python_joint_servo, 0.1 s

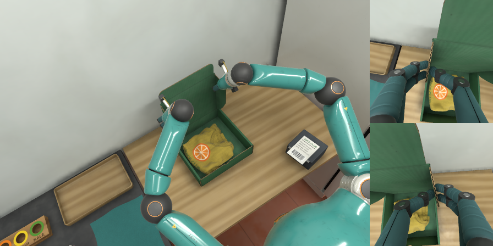R joints 139 55 -80 77 -97 84 -34, 685 -121 289, 58 -2 -81, -5 -100 -1, 0, tips 0 -1 142, 12 13 146, -12 17 145. L joints 134 54 -70 77 -104 90 -33, 685 126 288, 59 4 -81, 8 -100 0, 0, tips 0 2 142, 12 -11 146, -12 -14 145. Torso joints 365. Base. Camera 53 297 1189, 52 -19 -83, -53 -83 -15
right.servo_j([2.431, 0.954, -1.392, 1.336, -1.693, 1.468, -0.593])
right.gripper.move(0.000)
right.move_thumb(0.000, -0.001, 0.142)
right.move_index(0.012, 0.013, 0.146)
right.move_middle(-0.012, 0.017, 0.145)
left.servo_j([2.334, 0.935, -1.225, 1.343, -1.813, 1.569, -0.583])
left.gripper.move(0.000)
left.move_thumb(0.000, 0.002, 0.142)
left.move_index(0.012, -0.011, 0.146)
left.move_middle(-0.012, -0.014, 0.145)
torso.move(0.365)
base.move(0.000, 0.000, 0.000)

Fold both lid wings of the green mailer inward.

right.servo_j([2.428, 0.987, -1.395, 1.422, -1.724, 1.452, -0.531])
right.move_thumb(0.000, 0.007, 0.138)
right.move_index(0.012, 0.004, 0.142)
right.move_middle(-0.012, 0.010, 0.143)
left.servo_j([2.324, 0.966, -1.223, 1.426, -1.834, 1.558, -0.530])
left.move_thumb(0.000, -0.006, 0.138)
left.move_index(0.012, -0.001, 0.141)
left.move_middle(-0.012, -0.006, 0.142)
